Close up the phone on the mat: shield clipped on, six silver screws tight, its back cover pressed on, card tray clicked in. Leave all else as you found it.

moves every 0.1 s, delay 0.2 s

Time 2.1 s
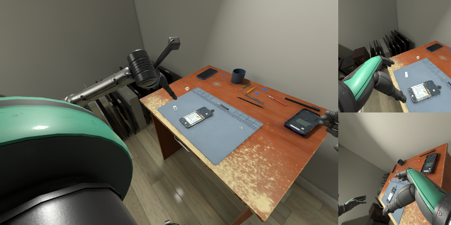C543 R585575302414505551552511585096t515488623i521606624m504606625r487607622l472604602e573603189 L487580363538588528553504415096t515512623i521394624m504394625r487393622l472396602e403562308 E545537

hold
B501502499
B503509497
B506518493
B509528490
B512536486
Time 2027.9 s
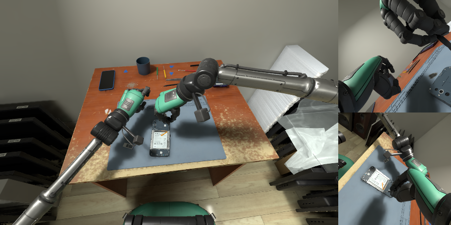C552 R501599317507599508400507502000t513538624i521548622m504554623r491533567l481534562e599541284 L479605348527564572461576448011t517471607i518435608m506457574r490460566l479460560e413592229 E500544

hold
hold
hold
hold
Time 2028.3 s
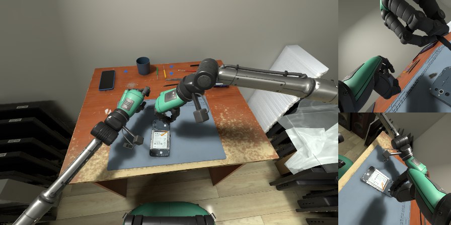C552 R501599317507599507400507504000t513538624i521548622m504554623r491533567l481534562e599541284 L479605348527564572461576448011t517471607i518435608m506457574r490460566l479460560e413592229 E500544

hold
hold
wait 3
R500499499
R500498500
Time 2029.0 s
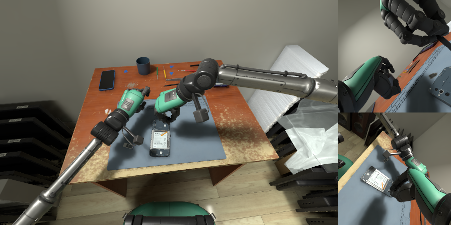C552 R501599317507599507400507504000t513538624i521548622m504554623r491533567l481534562e599541284 L479605348527564572461576448011t517471607i518435608m506457574r490460566l479460560e413592229 E500544

R500498500
hold
hold
R500499500
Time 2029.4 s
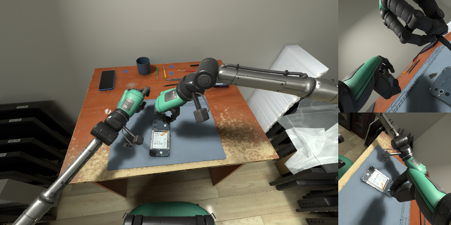C552 R501598317507599507400507504000t513538624i521548622m504554623r491533567l481534562e599540284 L479605348527564572461576448011t517471607i518435608m506457574r490460566l479460560e413592229 E500544

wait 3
R500500500500497500500
R500499500500493500500
R501499500500484500500
R502499500500475500500
R503500500500464500500
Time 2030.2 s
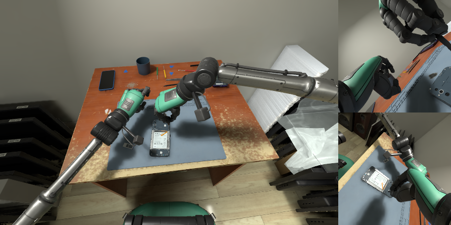C552 R501598317507599508400507493000t513538624i521548622m504554623r491533567l481534562e598541284 L479605348527564572461576448011t517471607i518435608m506457574r490460566l479460560e413592229 E500544

R503500500501456500500e481504511
R503500501501452501500
R503500502500451501500
R502500502500451501500e466499516
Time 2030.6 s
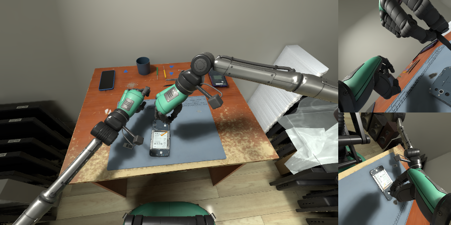C552 R502598318502599511415507448000t513538624i521548622m504554623r491533567l481534562e591543288 L479605348527564572461576448011t517471607i518435608m506457574r490460566l479460560e413592229 E500544

R502500502501452500500
R502499503501458500500
R501500502500468500500
R500500501500483500500
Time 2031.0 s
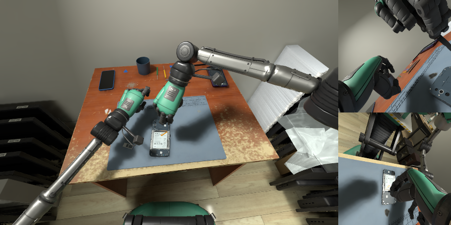C552 R503598319493599509471507405000t513538624i521548622m504554623r491533567l481534562e578542293 L479605348527564572461576448011t517471607i518435608m506457574r490460566l479460560e413592229 E500544

R500501500501496499500
R501501500501505499500
R501501499500507500500
R500500499500505500500
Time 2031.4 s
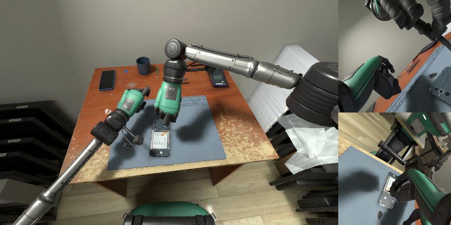C552 R503598319492599508485507401000t513538624i521548622m504554623r491533567l481534562e575542294 L479605348527564572461576448011t517471607i518435608m506457574r490460566l479460560e413592229 E500544

R500500500
hold
hold
hold
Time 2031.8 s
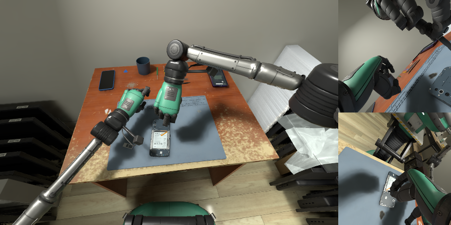C552 R503599319493599509479507403000t513538624i521548622m504554623r491533567l481534562e576543294 L479605348527564572461576448011t517471607i518435608m506457574r490460566l479460560e413592229 E500544

R500500500500502500500
R500500500500504500500
hold
hold
hold
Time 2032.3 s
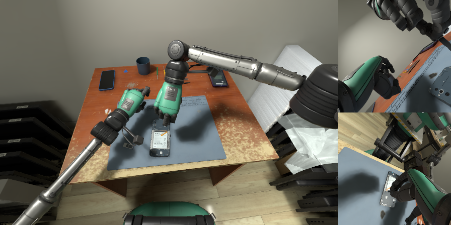C552 R504599319493599509475507403000t513538624i521548622m504554623r491533567l481534562e577543294 L479605348527564572461576448011t517471607i518435608m506457574r490460566l479460560e413592229 E500544

R500500499500502500500
R500500499500504500500
hold
R500499500
Re500496501
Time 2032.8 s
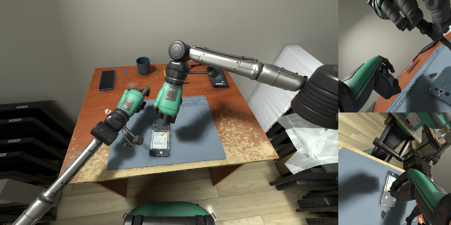C552 R504599319493599509472507404000t513538624i521548622m504554623r491533567l481534562e578543293 L479605348527564572461576448011t517471607i518435608m506457574r490460566l479460560e413592229 E500544

hold
hold
hold
R500500499500502500500
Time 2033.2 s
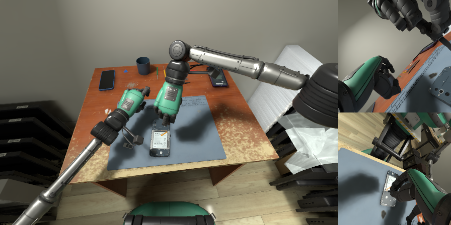C552 R503599319493599509472507404000t513538624i521548622m504554623r491533567l481534562e578542294 L479605348527564572461576448011t517471607i518435608m506457574r490460566l479460560e413592229 E500544

R500500499500504500500
hold
hold
hold
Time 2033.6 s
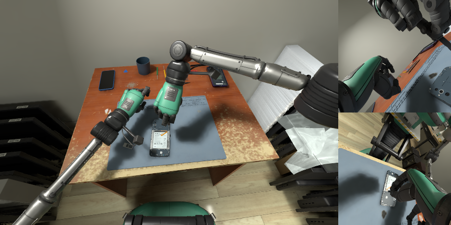C552 R504599319494599510469507405000t513538624i521548622m504554623r491533567l481534562e579542293 L479604348527564572461576448011t517471607i518435608m506457574r490460566l479460560e413592229 E500544

R500500500500502500500
R500500500500503500500
R500499500500503500500
hold
hold
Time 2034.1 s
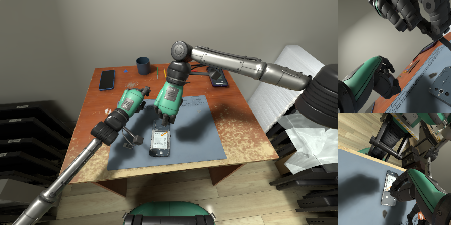C552 R504599319494599510466507406000t513538624i521548622m504554623r491533567l481534562e579542293 L479604348527564572461576448011t517471607i518435608m506457574r490460566l479460560e413592229 E500544

hold
R499500499500502500500
R499500499500503500500
R500500499500503500500
hold
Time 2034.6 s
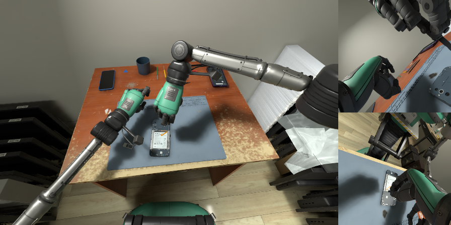C552 R503599319494599510463507407000t513538624i521548622m504554623r491533567l481534562e580543293 L479605348527564572461576448011t517471607i518435608m506457574r490460566l479460560e413592229 E500544

hold
hold
R500500500
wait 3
R500499500
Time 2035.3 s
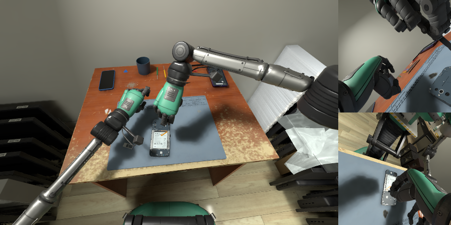C552 R503599319494599510462507408000t513538624i521548622m504554623r491533567l481534562e580543293 L479604348527564572461576448011t517471607i518435608m506457574r490460566l479460560e413592229 E500544

R500499500500501500500
R500499500500502500500
R500500500500503500500
R500500500500504500500
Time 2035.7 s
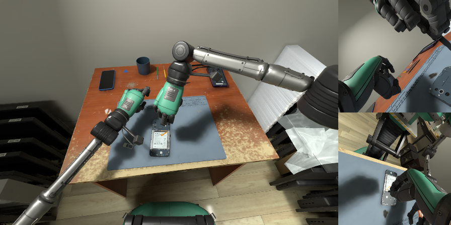C552 R503599319495599510461507408000t513538624i521548622m504554623r491533567l481534562e580543293 L479604348527564572461576448011t517471607i518435608m506457574r490460566l479460560e413592229 E500544

hold
hold
R500500499500502500500
R500500499500504500500
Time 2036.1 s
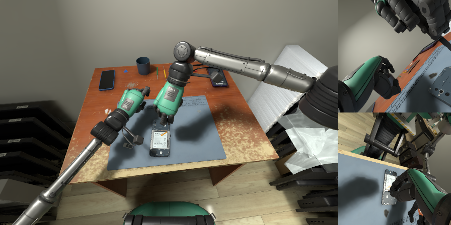C552 R503599319495599510458507410000t513538624i521548622m504554623r491533567l481534562e581543292 L479604348527564572461576448011t517471607i518435608m506457574r490460566l479460560e413592229 E500544

hold
hold
R499499500500502500500
R499499500500504500500
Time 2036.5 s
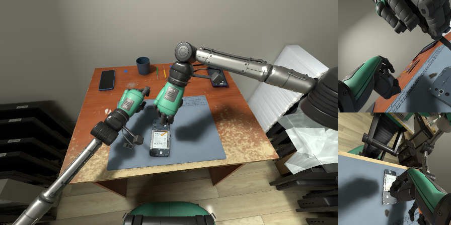C552 R503599318495599510455507411000t513538624i521548622m504554623r491533567l481534562e582543292 L479604348527564572461576448011t517471607i518435608m506457574r490460566l479460560e413592229 E500544

hold
hold
R501500499500502500500
R500500499500504500500
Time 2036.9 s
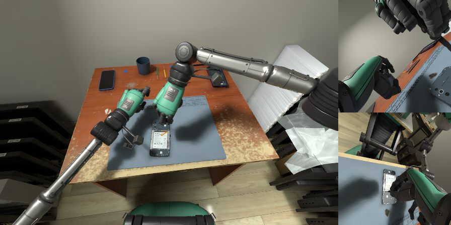C552 R503599318496599511451507413000t513538624i521548622m504554623r491533567l481534562e582543292 L479604348527564572461576448011t517471607i518435608m506457574r490460566l479460560e413592229 E500544

hold
R500500500
hold
hold
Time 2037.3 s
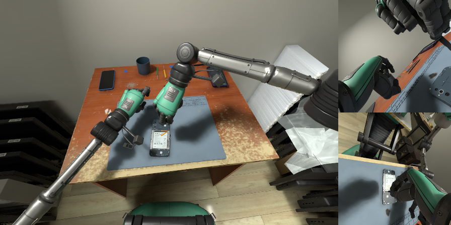C552 R503599318496599511448507415000t513538624i521548622m504554623r491533567l481534562e583543291 L479604348527564572461576448011t517471607i518435608m506457574r490460566l479460560e413592229 E500544

hold
hold
R500500500
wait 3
R500499499
R500499499500501500500
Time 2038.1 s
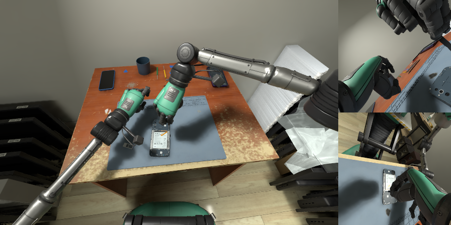C552 R503599318496599511448507415000t513538624i521548622m504554623r491533567l481534562e583543291 L479604348527564572461576448011t517471607i518435608m506457574r490460566l479460560e413592229 E500544

R500499500500502500500
R500499500500504500500
R500500500500504500500
R500500500500503500500
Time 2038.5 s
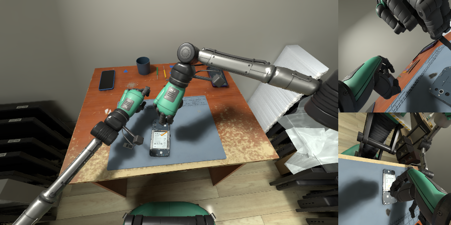C552 R503599318496599511447507416000t513538624i521548622m504554623r491533567l481534562e584543291 L479604348527564572461576448011t517471607i518435608m506457574r490460566l479460560e413592229 E500544

R500500500
hold
hold
R500500500500502500500
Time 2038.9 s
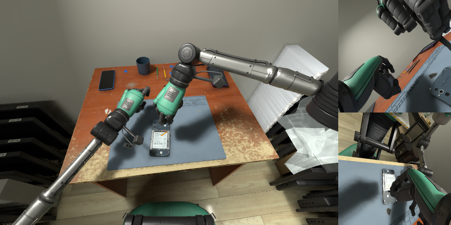C552 R503599318497599511444507418000t513538624i521548622m504554623r491533567l481534562e584543291 L479604348527564572461576448011t517471607i518435608m506457574r490460566l479460560e413592229 E500544

R500500499500504500500
hold
hold
hold
R499499500500502500500
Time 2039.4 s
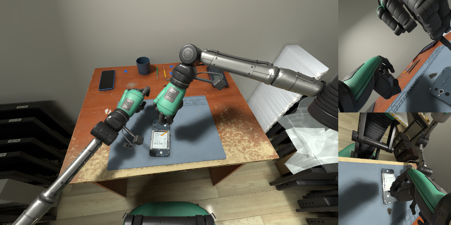C552 R503599318497599511441507420000t513538624i521548622m504554623r491533567l481534562e585544291 L479604348527564572461576448011t517471607i518435608m506457574r490460566l479460560e413592229 E500544

R499499500500503500500
R500499500500503500500
hold
hold
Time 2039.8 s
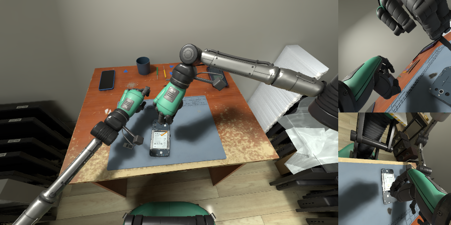C552 R503599318497599511439507421000t513538624i521548622m504554623r491533567l481534562e586544290 L479604348527564572461576448011t517471607i518435608m506457574r490460566l479460560e413592229 E500544

hold
R500500500500502500500e502496500
R500500500500504500500
hold
hold
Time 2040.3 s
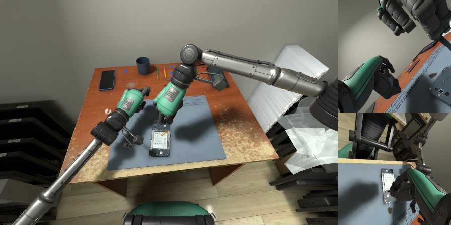C552 R503599318498599511437507423000t513538624i521548622m504554623r491533567l481534562e586543290 L479604348527564572461576448011t517471607i518435608m506457574r490460566l479460560e413592229 E500544

R500500499500502500500
R500500499500503500500
R500499499500503500500
R500499500
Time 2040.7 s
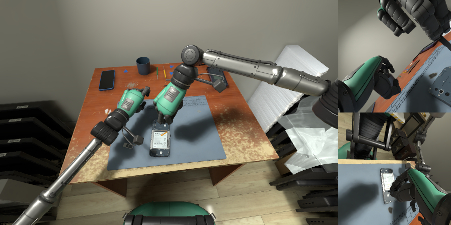C552 R503599318498599511434507425000t513538624i521548622m504554623r491533567l481534562e587543290 L479605348527564572461576448011t517471607i518435608m506457574r490460566l479460560e413592229 E500544

hold
hold
hold
R499500499500502500500
R499500499500503500500
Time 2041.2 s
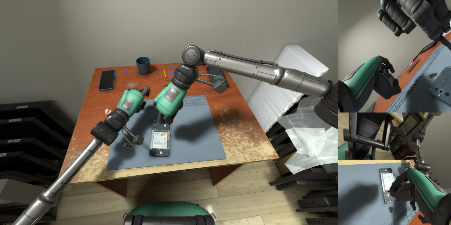C552 R503599318498599511433507426000t513538624i521548622m504554623r491533567l481534562e587543290 L479605348527564572461576448011t517471607i518435608m506457574r490460566l479460560e413592229 E500544

R500500500500503500500
hold
hold
hold
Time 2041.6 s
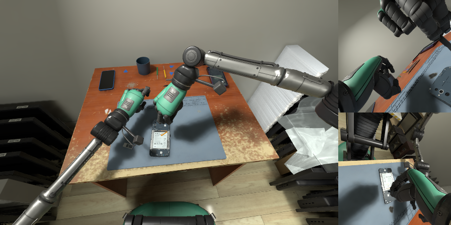C552 R503599318499599511430507429000t513538624i521548622m504554623r491533567l481534562e588543290 L479605348527564572461576448011t517471607i518435608m506457574r490460566l479460560e413592229 E500544

hold
hold
R500500500
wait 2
R500499499
hold
R500499500500501500500
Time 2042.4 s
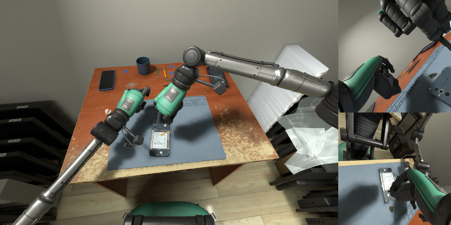C552 R503599318499599511430507429000t513538624i521548622m504554623r491533567l481534562e588543289 L479605348527564572461576448011t517471607i518435608m506457574r490460566l479460560e413592229 E500544

R500499500500502500500
R500499500500503500500
R500500500500504500500
R500500500500503500500
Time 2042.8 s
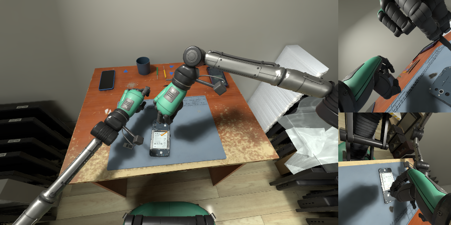C552 R503599318499599511429507430000t513538624i521548622m504554623r491533567l481534562e588543289 L479605348527564572461576448011t517471607i518435608m506457574r490460566l479460560e413592229 E500544

hold
hold
R500500499500502500500
R500500499500504500500
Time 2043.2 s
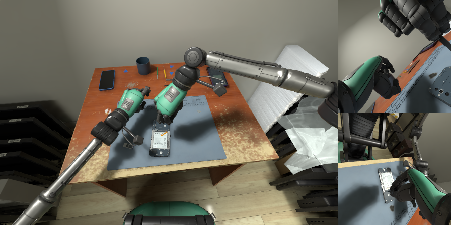C552 R503599318499599511427507432000t513538624i521548622m504554623r491533567l481534562e589543289 L479605348527564572461576448011t517471607i518435608m506457574r490460566l479460560e413592229 E500544

hold
hold
hold
R499499500500501500500
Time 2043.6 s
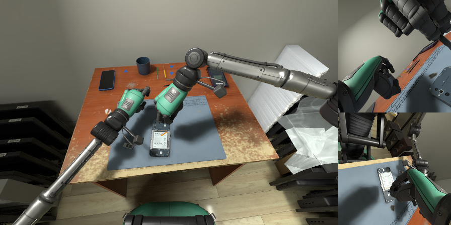C552 R503599318500599511424507435000t513538624i521548622m504554623r491533567l481534562e590543289 L479605348527564572461576448011t517471607i518435608m506457574r490460566l479460560e413592229 E500544

hold
R500499500500498500500
R501498500500492500500
R501498500500484500500
R501499501500477500500
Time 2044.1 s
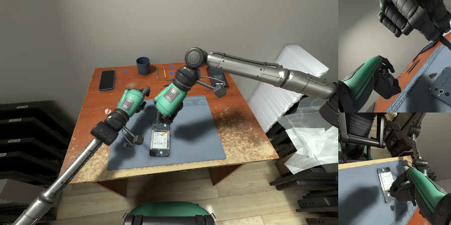C552 R503598318499599511429507430000t513538624i521548622m504554623r491533567l481534562e589543289 L479604348527564572461576448011t517471607i518435608m506457574r490460566l479460560e413592229 E500544

R501500502501467500500e477497511
R502500502501461500500
R502499502500463500500
R501499502500471500500
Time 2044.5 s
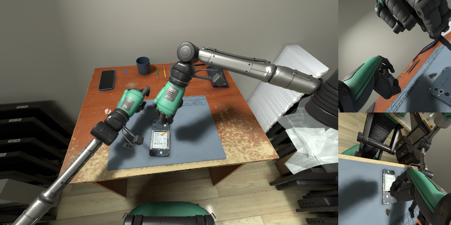C552 R503598319494599511461508408000t513538624i521548622m504554623r491533567l481534562e581542293 L479605348527564572461576448011t517471607i518435608m506457574r490460566l479460560e413592229 E500544

R500500501500485500500
R500501500500497500500
R500501499500505500500
R500501499500507500500
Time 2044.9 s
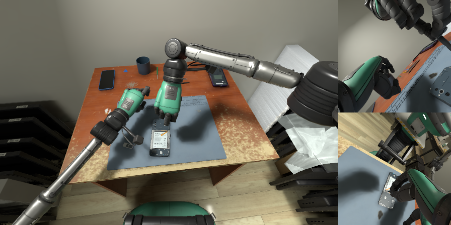C553 R504598319492599508484507401000t513538624i521548622m504554623r491533567l481534562e575542294 L479604348527564572461576448011t517471607i518435608m506457574r490460566l479460560e413592229 E500544

hold
R500500500500502500500
hold
hold
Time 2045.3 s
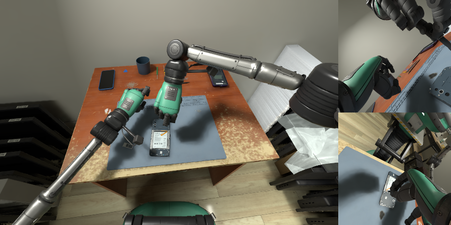C553 R503598319492599509479507403000t513538624i521548622m504554623r491533567l481534562e576543294 L479604348527564572461576448011t517471607i518435608m506457574r490460566l479460560e413592229 E500544

R500500500500502500500
R500500500500504500500
hold
hold
hold
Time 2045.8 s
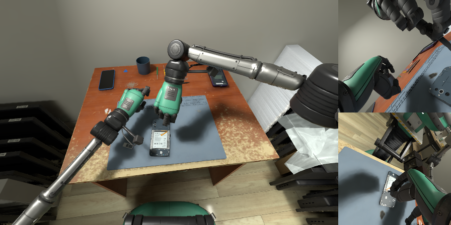C553 R503598319493599509476507403000t513538624i521548622m504554623r491533567l481534562e577543294 L479604348527564572461576448011t517471607i518435608m506457574r490460566l479460560e413592229 E500544

hold
R500500499
Re500496500
hold
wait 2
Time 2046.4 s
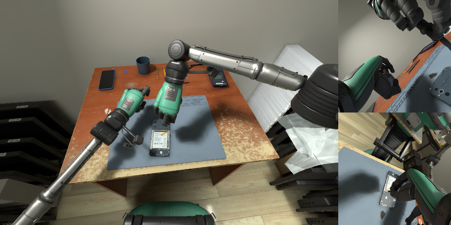C553 R503598319492599509475507403000t513538624i521548622m504554623r491533567l481534562e577542294 L479604348527564572461576448011t517471607i518435608m506457574r490460566l479460560e413592229 E500544

R500500500
hold
R500499500
R500498500
